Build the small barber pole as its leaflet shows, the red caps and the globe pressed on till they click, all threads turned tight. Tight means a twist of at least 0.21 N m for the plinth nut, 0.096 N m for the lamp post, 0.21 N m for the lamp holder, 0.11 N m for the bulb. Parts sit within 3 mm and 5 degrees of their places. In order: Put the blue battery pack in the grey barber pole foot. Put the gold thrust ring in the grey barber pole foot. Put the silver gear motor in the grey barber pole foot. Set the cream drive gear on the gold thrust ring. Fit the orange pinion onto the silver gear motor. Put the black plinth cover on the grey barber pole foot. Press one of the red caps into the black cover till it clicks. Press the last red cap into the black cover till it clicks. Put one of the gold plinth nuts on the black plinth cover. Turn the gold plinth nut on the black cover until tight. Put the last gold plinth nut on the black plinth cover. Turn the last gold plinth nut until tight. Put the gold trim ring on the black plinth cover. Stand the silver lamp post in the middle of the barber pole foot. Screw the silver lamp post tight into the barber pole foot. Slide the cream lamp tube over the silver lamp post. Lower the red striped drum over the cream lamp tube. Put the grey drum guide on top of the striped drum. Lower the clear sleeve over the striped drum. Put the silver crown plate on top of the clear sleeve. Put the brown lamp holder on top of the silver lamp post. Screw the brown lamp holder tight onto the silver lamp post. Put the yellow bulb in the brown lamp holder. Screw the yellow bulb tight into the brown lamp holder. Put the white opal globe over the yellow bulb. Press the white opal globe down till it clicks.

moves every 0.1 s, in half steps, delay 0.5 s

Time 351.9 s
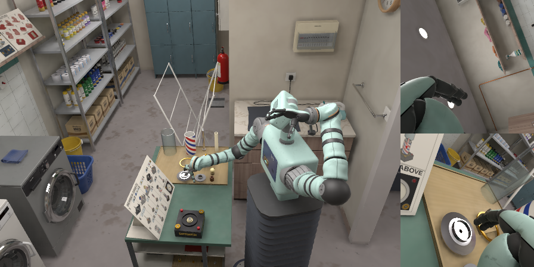C535 R460844625499600501450498587081t513476595i517603595m503605595e539807638 L557658479429521433568544442081t513510603i518411604m503410605e595691431

R484504604498474502500
R485514600500472502500
R487526593500470502500
R491546572500472502500
R495562544500476502500
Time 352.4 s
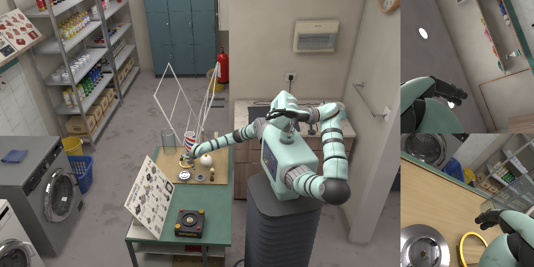C535 R456845654499600502430498571081t513474594i517605594m503606595e543792659 L557658479429521433568544442081t513510603i518411604m503410605e595691431

R498554519500484502500
R498534502500492502500
R502516498
R501504496
hold
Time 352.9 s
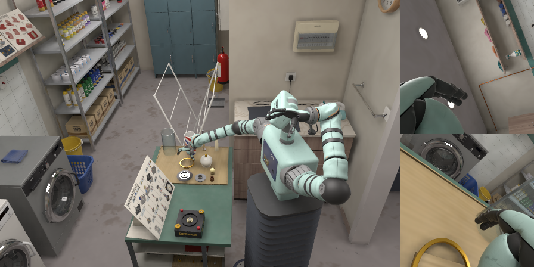C535 R452852680498600501413498550081t513473594i517605594m503606595e543784666 L557658480429521433568544442081t513510603i518411604m503410605e595691431

hold
hold
hold
hold
R501496496
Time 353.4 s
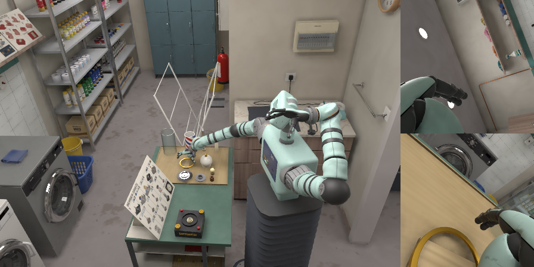C535 R451861682497600501409497542081t513473594i517605594m503606595e540786663 L557658479429521433568544442081t513510603i518411604m503410605e595691431

hold
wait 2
R503502503
R503510505
R503518505
R503522503
